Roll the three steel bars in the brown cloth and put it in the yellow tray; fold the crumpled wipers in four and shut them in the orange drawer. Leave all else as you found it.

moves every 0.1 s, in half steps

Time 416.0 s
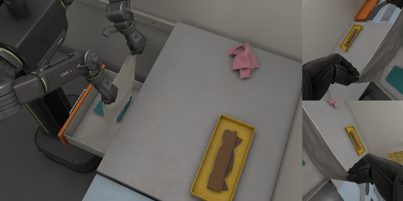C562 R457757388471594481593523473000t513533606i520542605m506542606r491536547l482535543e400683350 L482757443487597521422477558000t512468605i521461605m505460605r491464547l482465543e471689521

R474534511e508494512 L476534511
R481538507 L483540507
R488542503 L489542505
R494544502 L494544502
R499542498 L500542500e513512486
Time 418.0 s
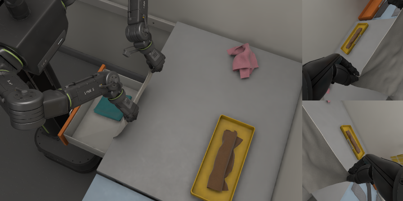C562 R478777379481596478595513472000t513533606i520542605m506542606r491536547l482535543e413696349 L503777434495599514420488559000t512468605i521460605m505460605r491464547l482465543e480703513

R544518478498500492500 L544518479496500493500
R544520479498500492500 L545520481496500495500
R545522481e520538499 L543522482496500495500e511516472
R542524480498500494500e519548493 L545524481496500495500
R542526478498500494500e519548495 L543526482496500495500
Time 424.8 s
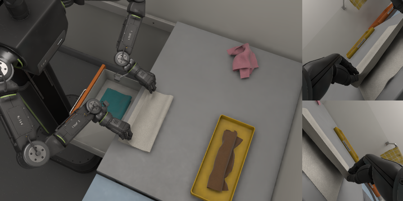C562 R474817376530589465588460475000t513533606i520542605m506542606r491536547l482535543e397765339 L499818433538591484425540553000t512468605i521460605m505460605r491464547l482465543e482747515

R478522504497500488500e465540510 L478520510493500491500e488536510
R479522506497498488500e469534509 L478522510493500491500e485540513
R481518505497498490500e473530507 L480518510e483540513
R483514505498498492500e477526508 L481514507496500493500e485536513
R488510503e483518507 L487508506e488526510
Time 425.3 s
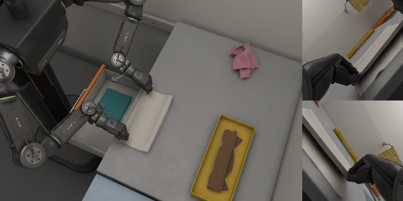C562 R471821377536586463586454476000t513533606i520542605m506542606r491536547l482535543e390772341 L496821434542589481427546552000t512468605i521460605m505460605r491464547l482465543e480754517

hold
hold
hold
hold
R496500501499502498500 L498502501
R494502502e491512507 L498502501498500499500e493512506
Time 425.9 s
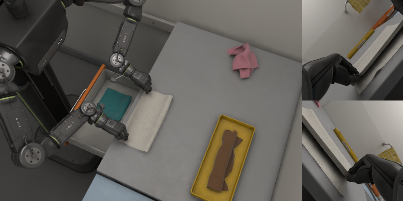C562 R470822377537585463585453477000t513533606i520542605m506542606r491536547l482535543e389773341 L495822435543588480428547551000t512468605i521460605m505460605r491464547l482465543e479756518

R493504504499502496500e486520510 L498506501497502497500e490518509
R493506504498502494500e483524513 L496508501496502495500e487522512
R491508505498502492500e483524515 L496508501496504495500e490520507
R491510505498504492500e485524514 L496508501496502495500
R493508504e485522514 L498506501496502495500
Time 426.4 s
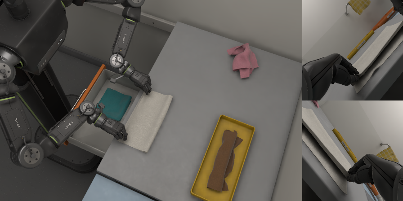C562 R469824378539584462583450476000t513533606i520542605m506542606r491536547l482535543e386777343 L495824434545586478430550551000t512468605i521460605m505460605r491464547l482465543e477759520

R493506504e487520514 L498506501497502497500
R495502504498502499500
hold
R498500501
hold
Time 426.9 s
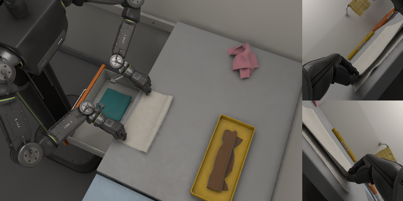C562 R469824378539583460582449475000t513533606i520542605m506542606r491536547l482535543e384780345 L495825434546586476431551551000t512468605i521460605m505460605r491464547l482465543e476760520

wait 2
Li498505498
Rt500507498i499500500m499500499r500500501l500500501 Lt501494498i499499500m500499499r500500501l500500501
Rt500494500i501513502m500512500r500499503l501499505e490506503 Lt501506499i501488501m500487500r500501503l501503503
Rt500485499i501518500m499519499r500498507l500499504 Lt500514500i500481501m500480500r500502507l501502506
Rt500482499i500519499m499519499r500499505l501498506 Lt500517500i500481500m500479500r500501504
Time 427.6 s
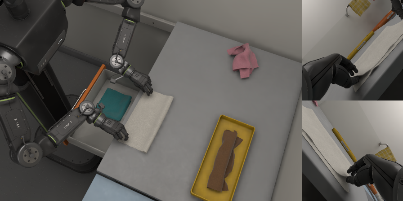C562 R469825378539583460582449475015t513526605i521553607m506555605r492534551l482534547e384780345 L495825434546586476431551551016t513475604i521448606m506446605r492465551l482467547e477760520

Rt500487499i499512498 Lt500512500m500487500
Ri499506499m500504500r500500502 Lt500505500i499494500m500495500r500500502
Rl500500501 Lt500504500i499498500l500500501
Rt500497500r500500502 Ll500500501
Lt500504501r500500501
Rr500500501 Lt500504501r500500501
Rt500497501 Lt500505501
R498498501e491508505 L498500501
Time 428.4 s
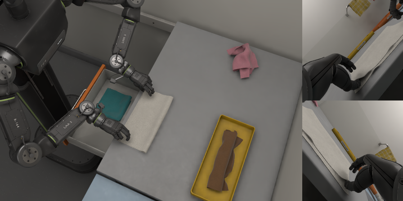C562 R469824378540583460582449475031t512518604i520562606m505562605r492534555l482533550e383781346 L495824434546586476431551551030t513481604i520438606m506438605r492466555l482467550e477760520

Rt500497501e487512506 Lr500501501
Lt500506501
R496498501t501497500e486514508 L496498501
R494498502e484512509
R494496502t501497500e482514509 L495496504t500506500
